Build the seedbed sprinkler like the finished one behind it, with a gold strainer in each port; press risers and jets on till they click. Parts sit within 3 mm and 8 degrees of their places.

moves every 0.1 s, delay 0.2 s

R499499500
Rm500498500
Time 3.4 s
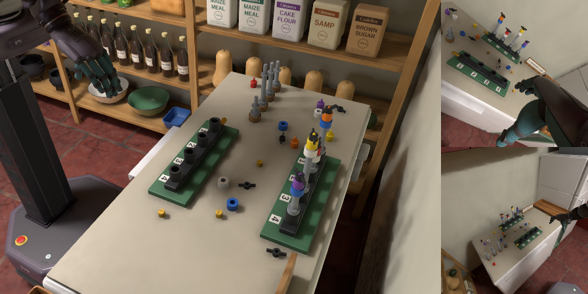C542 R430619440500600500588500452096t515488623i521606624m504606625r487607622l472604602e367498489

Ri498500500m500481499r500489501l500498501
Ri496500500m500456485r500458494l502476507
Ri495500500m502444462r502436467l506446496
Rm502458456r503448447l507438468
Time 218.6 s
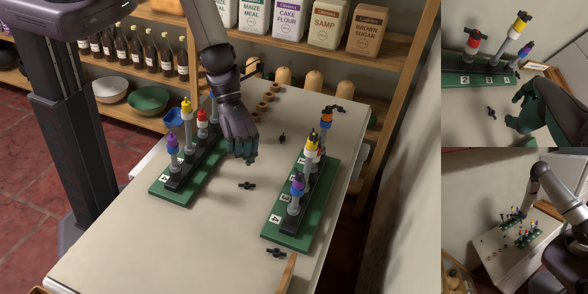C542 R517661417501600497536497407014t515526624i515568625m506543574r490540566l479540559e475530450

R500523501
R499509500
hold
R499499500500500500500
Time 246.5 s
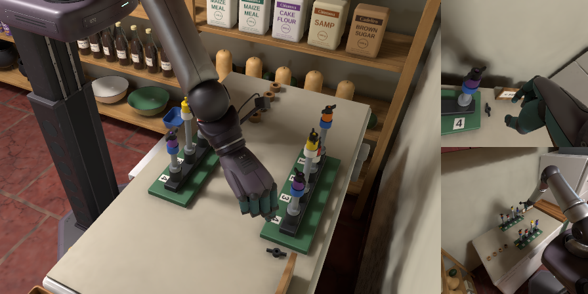C542 R525652369516599496551488414015t515526625i515568626m506544574r490540566l479539559e461536432

R513552493511507491500
R505548496509506493500
R500533498506504495500
hold
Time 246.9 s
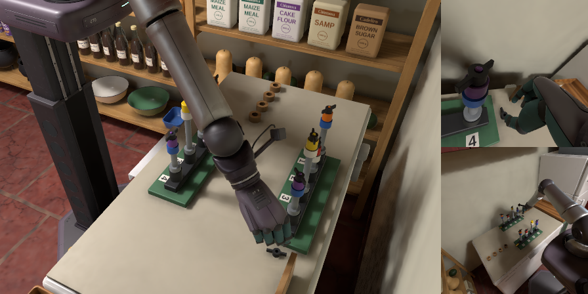C542 R531669367526596507542495409015t515526625i515568626m506544574r490540566l479539559e462555427

hold
hold
hold
hold
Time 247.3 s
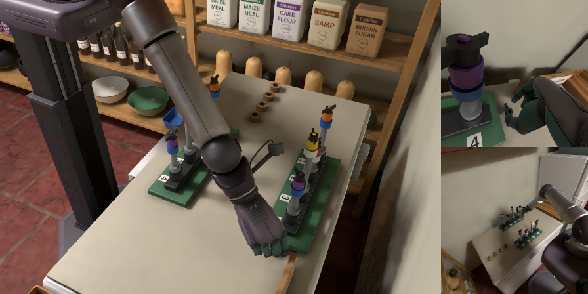C542 R531674367528596509541497409015t515526625i515568626m506544574r490540566l479539559e460560426

R499505500
R499510499
R499514500
R499514500t500506500i500494500
R500510500
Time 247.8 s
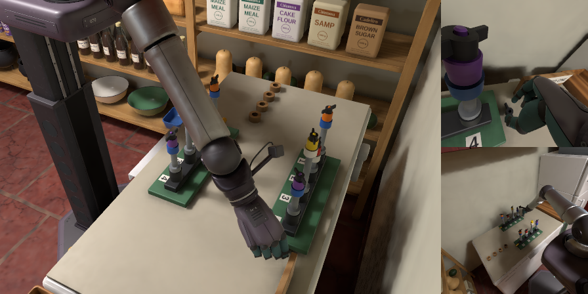C542 R531677366528596510541497409015t515526625i515568626m506544574r490540566l479539559e460562426

Rt500506500i500493500
R500502501t500505500i500493500
R499501501t501506500i501493500
Rt501503499i501496499
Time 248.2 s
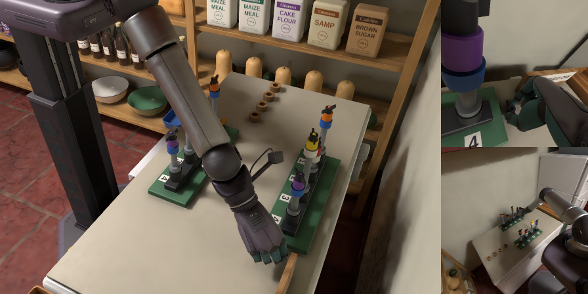C542 R531679366528596509541497409006t515531625i515561626m506544574r490540566l479539559e460565426

Rt501507497i501493497m500500499r500501499l500500499
Rt501512496i501489496m500500497r500500497l500500497
Rl501500497
Rm500500497r500500497
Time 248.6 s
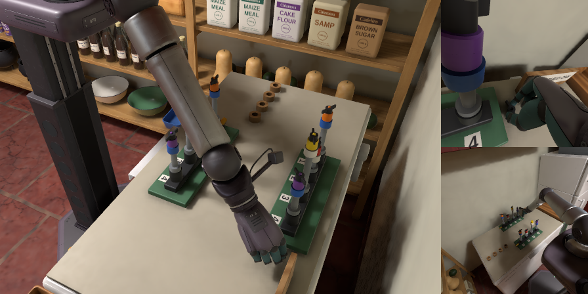C542 R531679366528596509541497409004t515532624i516559626m506544572r490540564l479539557e460565426

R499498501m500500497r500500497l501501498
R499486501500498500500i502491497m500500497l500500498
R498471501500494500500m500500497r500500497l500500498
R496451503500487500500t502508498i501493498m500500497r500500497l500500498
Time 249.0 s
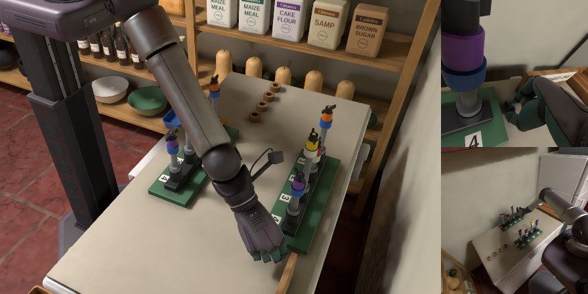C542 R531679367528596510541497409004t514532624i516559626m506544569r490540561l479540555e460565426

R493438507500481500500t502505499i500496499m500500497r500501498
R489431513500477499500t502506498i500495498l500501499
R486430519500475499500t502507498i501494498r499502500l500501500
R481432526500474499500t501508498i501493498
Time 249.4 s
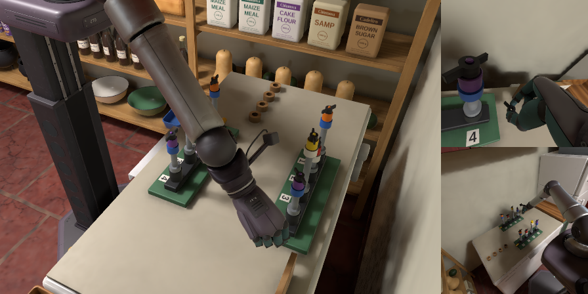C542 R529659369525596515559497419004t515533624i516559626m507544566r491541558l479540553e450550420

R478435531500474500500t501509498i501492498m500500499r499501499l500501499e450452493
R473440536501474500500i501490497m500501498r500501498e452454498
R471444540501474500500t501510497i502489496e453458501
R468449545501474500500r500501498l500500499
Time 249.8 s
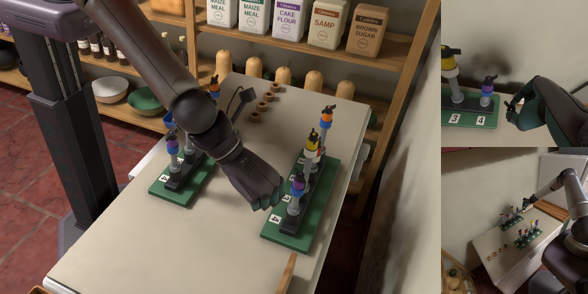C542 R522638379520596521579496439004t515533624i516559626m507545564r490542557l478541552e432534416

R465453548501473500500m500500499
R463459551501473500500
R461463553501474500500
R460468555501474500500
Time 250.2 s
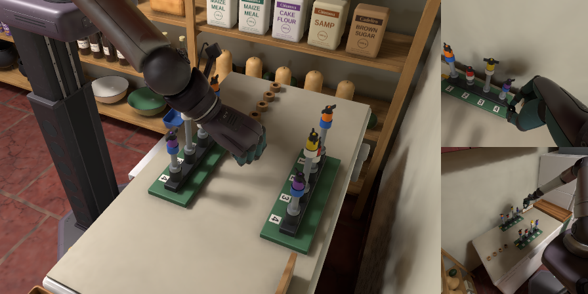C542 R512625392514596525592496461004t515533624i516559625m507545563r490543556l478541551e417522418

R459472556501474500500
R458477558501474500500
R457481559501474500500
R457488560501474500500
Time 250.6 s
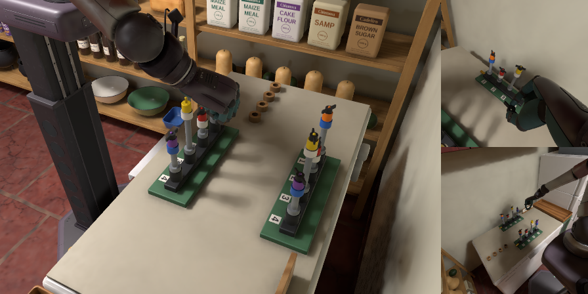C542 R497614412506596528600496492004t515533624i516559625m507545563r490543556l478541551e403514422

R458497558501475501500
R466511548501478501500
R476522533501482501500
R487521519501488500500
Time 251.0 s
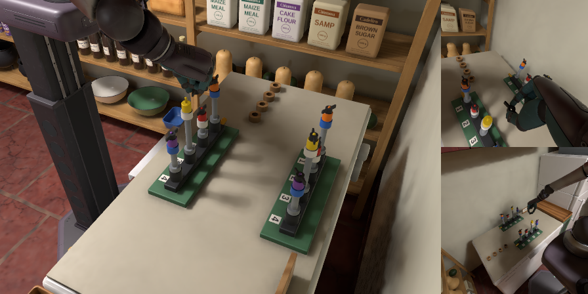C542 R484614429497596529598497519004t515533624i516559625m507545563r490543556l478541551e394510425

R494514508t502507498i501494498
Rt502505499i500496499m500500501r500500501l501500501
Rm500499502r500499502l501500502
Rt501505499m500499503r500499503l501499502
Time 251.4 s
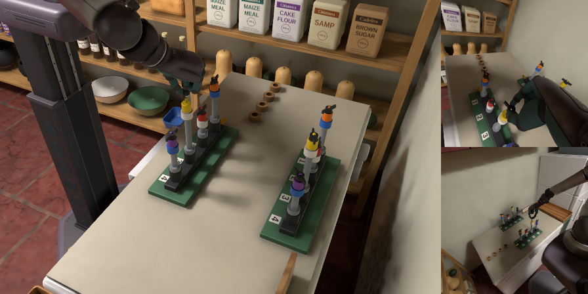C542 R482619432495595529596497526004t516533624i516559626m507545563r490543556l478541551e394514422

Rm500499503l500499502
hold
R499499501500501500500
R499500501500506500500
R498501501500512500500
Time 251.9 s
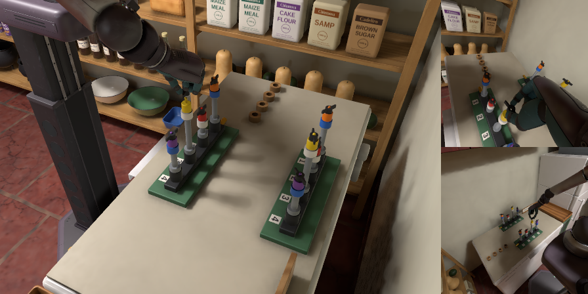C542 R482619432495595530596497526004t516533625i516560626m507544567r490542559l478540554e394514422

R497503502500517500500
R497504502500519500500
R498506502500514500500
R499508501
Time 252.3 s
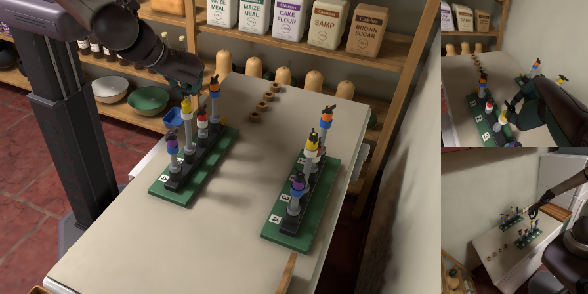C542 R482620432499595530599497514004t516533625i516560626m507544567r490542559l478540554e392513424

R499511500
R500513501t500504499i501496499m500500501r500500501
R500510501t500501500i500499500m500500501r500500501
R500506501t500499500i500501500m500500499r500500499
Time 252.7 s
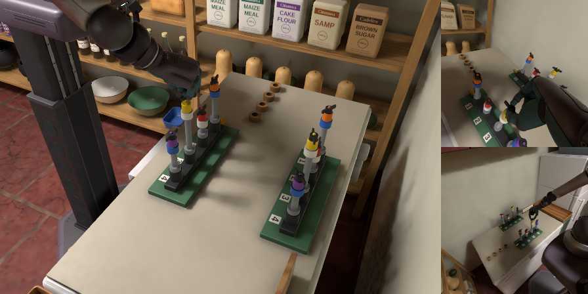C542 R482623432502595530600497504004t516533625i516560626m507544567r490542559l478540554e391515423

R499502501t500497500i499503500m500500499r500500499
Rt500495500i499505500
Rt500494500i500507500m500500502r500500502l500500502
Rt500497500i500505500m500501504r500500503l501498503
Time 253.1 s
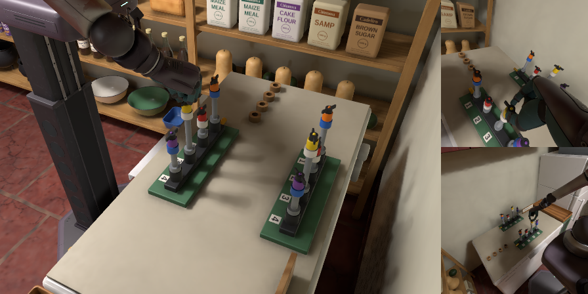C542 R482625432502595530600497504007t516531625i515562626m507544567r490542559l478540554e392516422

Ri500502500r500500504
Rm499501503l501499503
Rm499500502r500500502
R500498501m500500502r500500502
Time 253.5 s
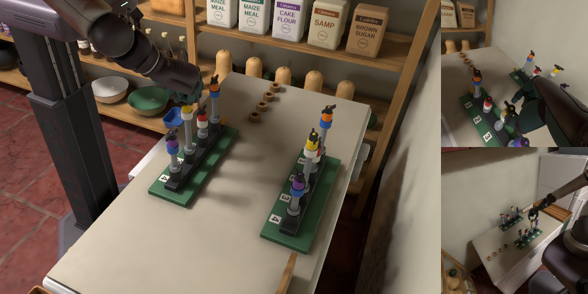C542 R482625432502595530600497504014t516527625i515567626m507544570r490541563l479538557e392516422

R500492501m500500502l500500501
R498485500t500495500i500504500m500500502
R490473497t500484500i500516500r500499501
R479466493t500472500i500527500m500499501
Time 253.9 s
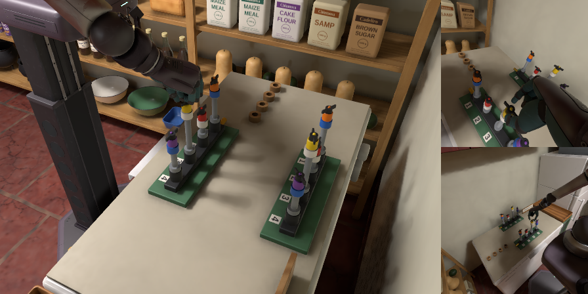C542 R482623432502595530600497504015t516526625i515568626m506544573r490541565l479539559e391515423

R468468489t500466498i500533497m500499501r500499501
R460476486
R455486483i500512498
R453491481500500500500
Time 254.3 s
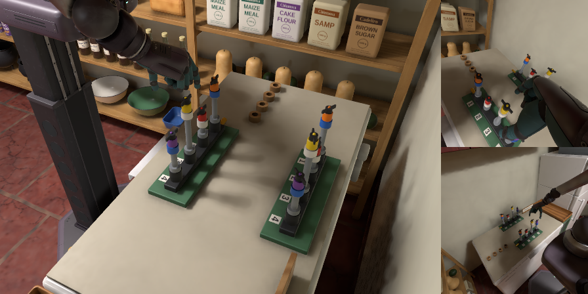C542 R472613428502595530600497504069t516490623i515604624m506543574r490540566l479539559e383508430

R453495481
R455497482
R468499488
R482500494
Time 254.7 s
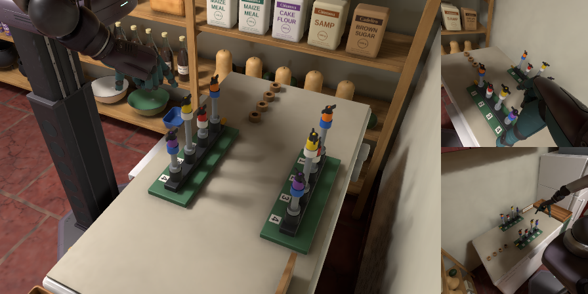C542 R457611422502595530600497504072t516488623i515606624m506543574r490540566l479539559e372507436

R494500499
hold
hold
hold
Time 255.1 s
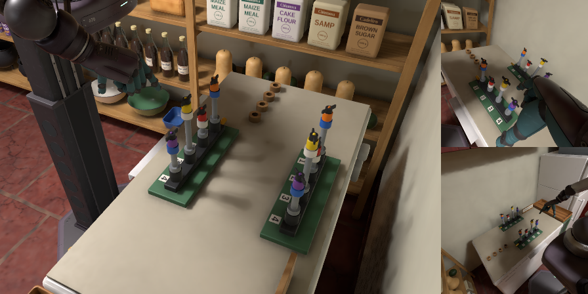C542 R454611420502595530600497504072t516488623i515606624m506543574r490540566l479539559e370507438

hold
hold
R501499502
hold
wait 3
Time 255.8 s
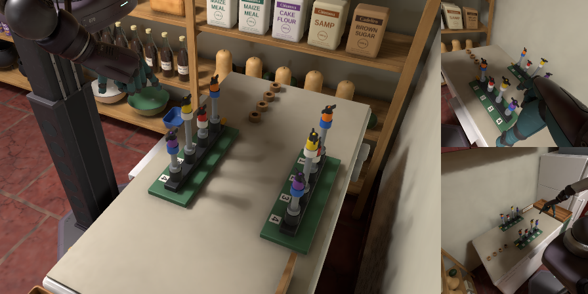C542 R454611421502595530600497504072t516488623i515606624m506543574r490540566l479539559e370507438

hold
hold
hold
hold
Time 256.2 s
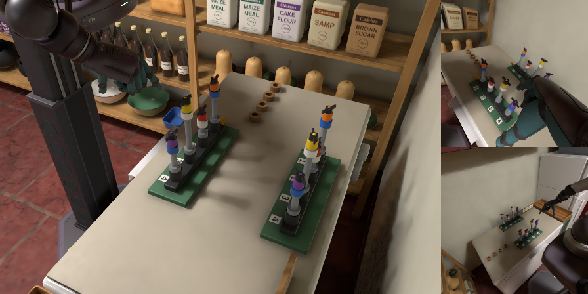C542 R455611421502595530600497504072t516488623i515606624m506543574r490540566l479539559e370507438

hold
hold
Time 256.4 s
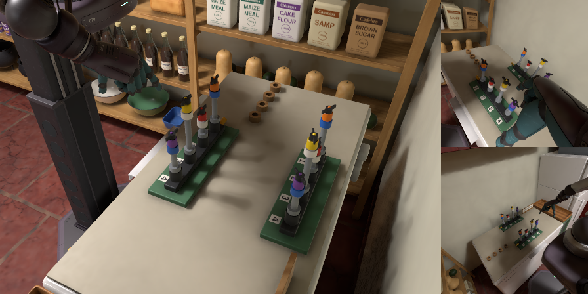C542 R454611421502595530600497504072t516488623i515606624m506543574r490540566l479539559e370507438

hold
hold
hold
hold
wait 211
done
